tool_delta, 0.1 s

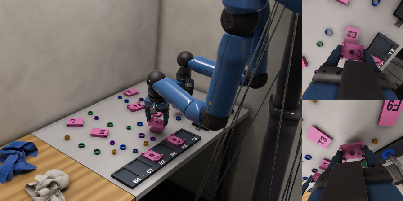R 188 898 1710, 0 100 1, 93 0 38, 68. L 74 895 1532, 9 97 23, 94 0 -35, 69. Base. Camera 966, 2 46 89, 100 -5 0

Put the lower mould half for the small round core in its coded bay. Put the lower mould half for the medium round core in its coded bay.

R458484500501499528497 L442505487498500508497 B500500500
